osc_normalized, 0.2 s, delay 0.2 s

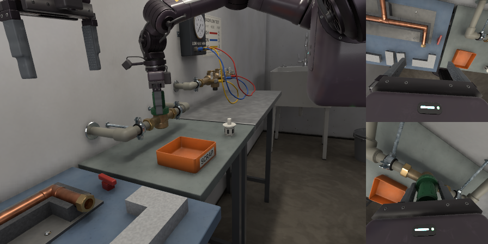R 561 -5 110, 0 0 -100, 51 -86 0, 57. L 495 365 270, 0 0 -100, 0 -100 0, 110. Base. Camera 164 627 278, 43 -86 -28, -90 -43 -7

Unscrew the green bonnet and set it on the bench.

[-0.002, 0.000, 0.000, 0.001, 0.001, 0.653, 0.23, 0.000, 0.000, 0.000, 0.000, 0.000, 0.000, -1.00, 0.000, 0.000, 0.000]
